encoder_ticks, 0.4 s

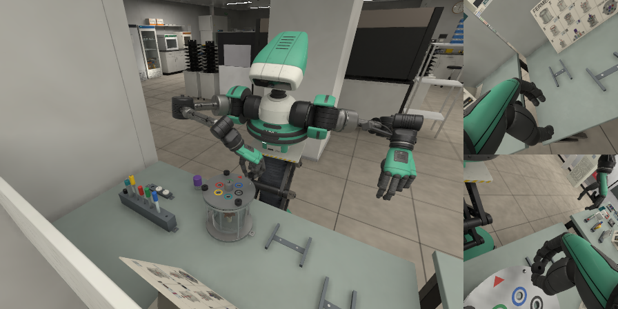R joints 109 33 -91 100 127 -68 -53, 412 22 238, 1 0 -100, -42 91 0, 17, tips 14 30 124, 24 62 125, 6 61 125, -10 43 56, -22 42 51. L joints 119 122 -86 132 90 -76 11, 340 441 263, 0 -1 -100, -100 -1 0, 46, tips 15 -16 124, 24 -77 125, 6 -77 125, -10 -40 66, -22 -39 60. Torso joints 216. Base. Camera 1019 253 703, -76 -40 -51, -46 89 -1
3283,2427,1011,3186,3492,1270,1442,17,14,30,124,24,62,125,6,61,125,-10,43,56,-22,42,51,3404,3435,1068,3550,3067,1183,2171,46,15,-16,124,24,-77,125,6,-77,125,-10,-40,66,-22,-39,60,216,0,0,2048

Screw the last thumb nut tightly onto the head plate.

3255,2441,999,3210,3465,1295,1438,2,16,47,119,22,53,122,6,55,122,-10,43,56,-21,41,51,3404,3435,1068,3549,3068,1183,2171,46,15,-17,124,24,-77,125,6,-77,125,-10,-41,66,-21,-39,60,216,0,0,2048
